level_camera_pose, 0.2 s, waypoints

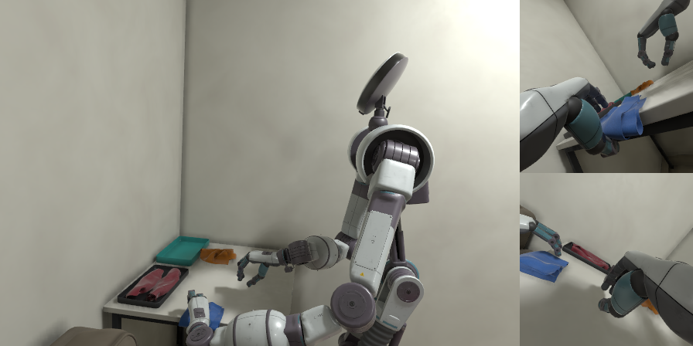R -19 631 1345, -45 88 15, -84 -47 28, 20, tips 21 38 154, 30 78 155, 6 78 154. L -187 699 1173, -26 62 74, 22 78 -59, 79, tips 21 -8 153, 30 -108 155, 5 -108 155. Base. Camera 704, 1 14 99, 100 -6 0
R495658586455588515416453528020t500500500i500500500m500500500 L453675543474562574522578441079t500500500i500500500m500500500 B500500500

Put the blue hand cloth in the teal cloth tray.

L453673542474562574522578442074t500495500i500503500m500502499
